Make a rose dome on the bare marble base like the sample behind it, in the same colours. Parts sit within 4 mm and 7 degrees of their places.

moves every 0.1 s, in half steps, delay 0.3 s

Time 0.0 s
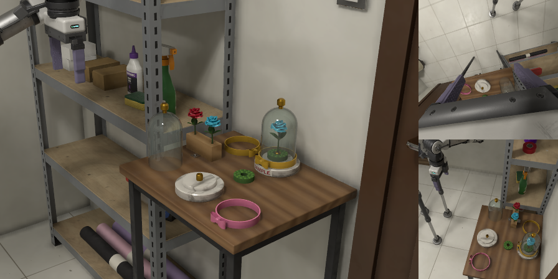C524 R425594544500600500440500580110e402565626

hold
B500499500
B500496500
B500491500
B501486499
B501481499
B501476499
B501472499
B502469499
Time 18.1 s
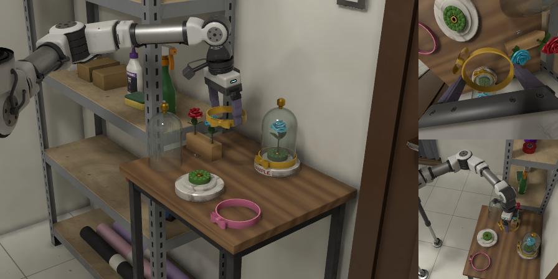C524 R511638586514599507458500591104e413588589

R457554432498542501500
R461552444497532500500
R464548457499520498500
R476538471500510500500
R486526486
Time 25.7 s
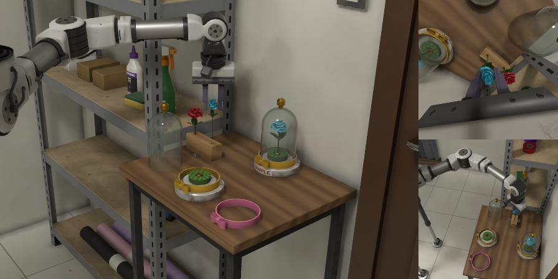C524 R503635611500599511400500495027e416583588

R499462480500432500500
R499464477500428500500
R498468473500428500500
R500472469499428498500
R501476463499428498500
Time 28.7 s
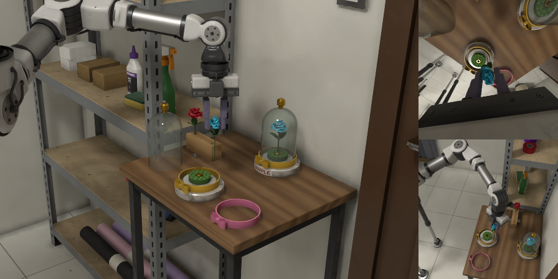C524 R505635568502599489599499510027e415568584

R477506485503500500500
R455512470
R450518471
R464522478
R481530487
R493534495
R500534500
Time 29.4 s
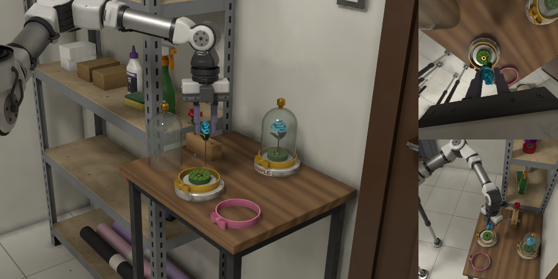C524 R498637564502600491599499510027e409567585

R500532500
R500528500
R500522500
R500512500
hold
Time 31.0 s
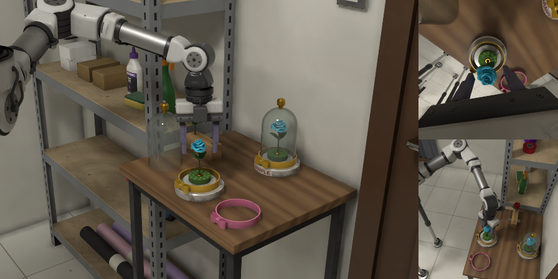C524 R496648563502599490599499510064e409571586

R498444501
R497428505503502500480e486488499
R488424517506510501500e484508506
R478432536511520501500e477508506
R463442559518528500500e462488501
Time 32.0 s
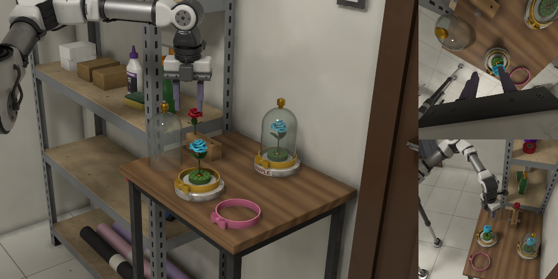C524 R487624576501600505599499488044e399567586

R458502571504506499500
R458508571
R466510554
R480510532
R493506514
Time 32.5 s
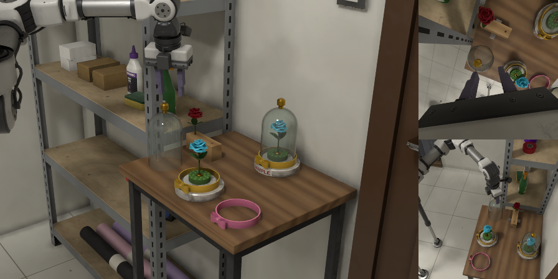C524 R475622596504599514596500473044e385570587

hold
hold
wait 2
R498524494
R497546490
R498550491
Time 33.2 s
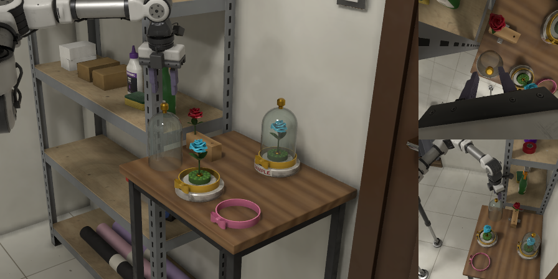C524 R471623602504599514596500473044e380572587

R500538497
R500528500
R500520500
R500512500
hold
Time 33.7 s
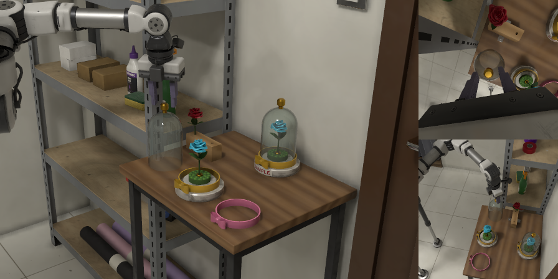C524 R471633601504599514596500473044e379576588

hold
R500500500500498500473
hold
hold
hold
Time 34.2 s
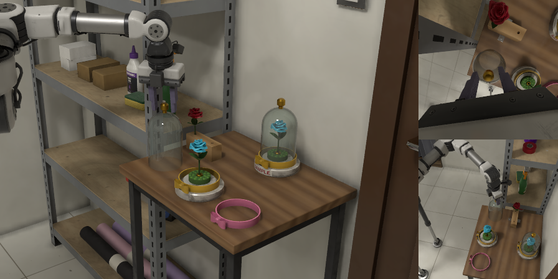C524 R471635601504599514596500473044e379577588

hold
hold
R500496500
R500486500500500500494
R500468497500502500500
R504440492500506500500
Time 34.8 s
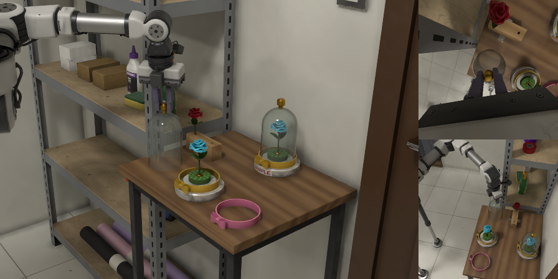C524 R471635601504599514597500474022e379577588

R509416485500512500500
R515402474500518500500
R523400465501522502500
R530404455501524502500e532464492
R535412445500524500500
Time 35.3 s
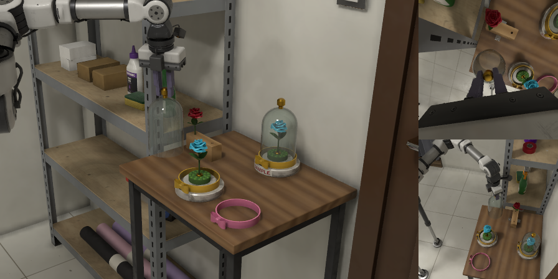C524 R473619598505599514594500467021e381569586

R540424436500524500500
R547434428500524500500
R553452420500524500500
R556468417500522500500
R553486423500516500500
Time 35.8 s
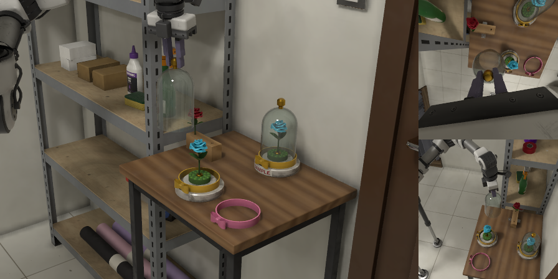C524 R482597583507599513585501447021e391560583

R546500431499510498500
R532510450
R520512471
R508508488
hold
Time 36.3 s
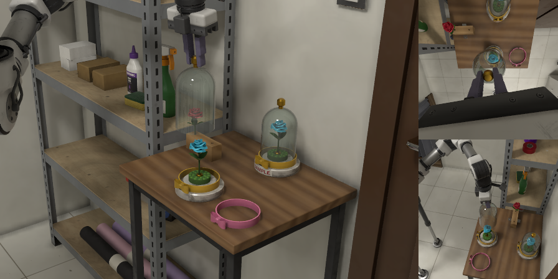C524 R494594565509599512577501437021e403556581

hold
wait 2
R498504501
R498516501
R498542501
R500564500
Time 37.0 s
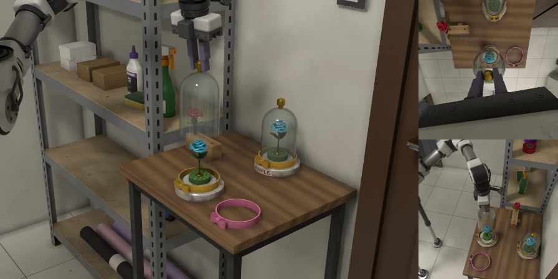C524 R496595563509599511577500437021e406556581

R501574502
R500570500
R499564498
R499556498
R500550500
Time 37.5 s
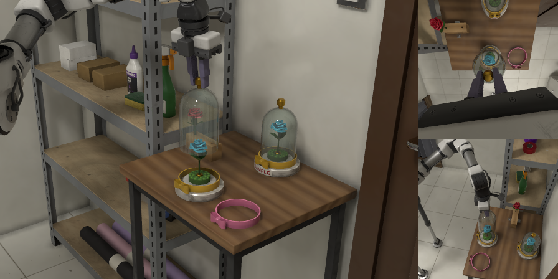C524 R496607563509599511578500437021e406561583

R500542500
R500526500
hold
hold
hold
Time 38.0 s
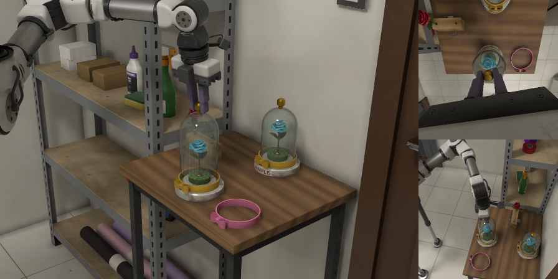C524 R496622563509599511577500437021e406567585

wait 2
R500502500
R500508500
R500510500e501514504
R500510500e501514504
R500510500e500508503
R500510500
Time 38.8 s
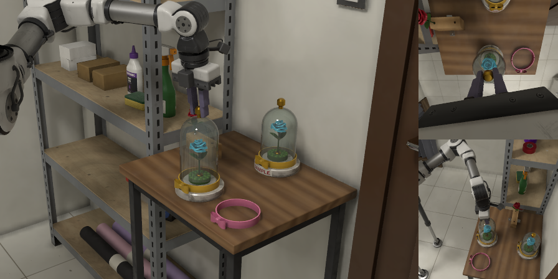C524 R496624563509599512578500437021e406569586

R500510500
R502510499
R502510499
R500510500
R500510500
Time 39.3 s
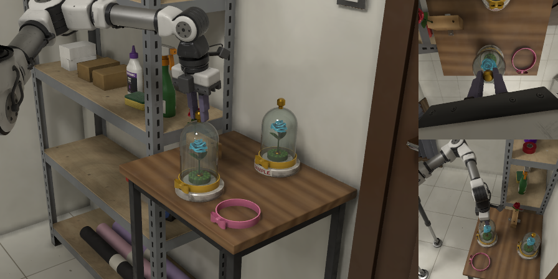C524 R496627563509599511578500437021e406570586

R500510500
R500506500
hold
hold
hold
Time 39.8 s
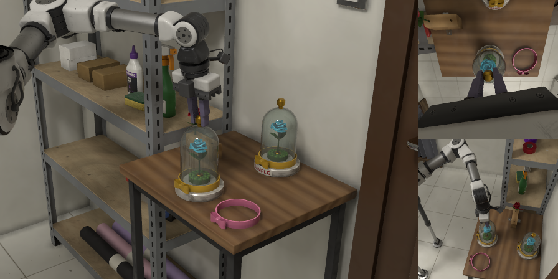C524 R496630563509599511577500437021e406571587

hold
R498502501
hold
hold
hold
R498502501500500500523
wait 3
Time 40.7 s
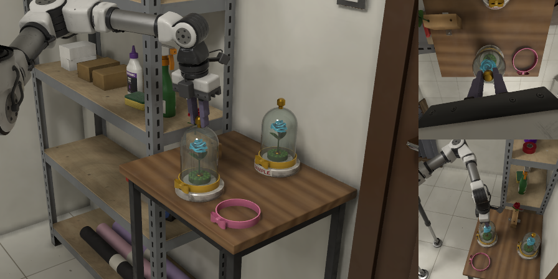C524 R496630563509599511577500437021e406571587

hold
hold
R502494499
R500484500
R499470498
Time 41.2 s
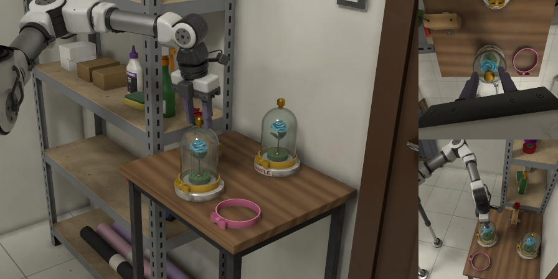C524 R496630563509599511577500437044e406572587

R495454497
R483446488
R460446476
R442454467
R441466466
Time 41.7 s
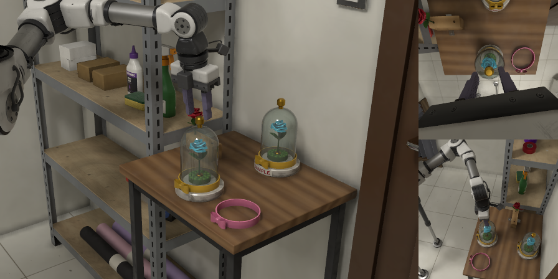C524 R495623563510599511577500437044e405569586

R451478473
R468486480
R481492490
hold
R499500498
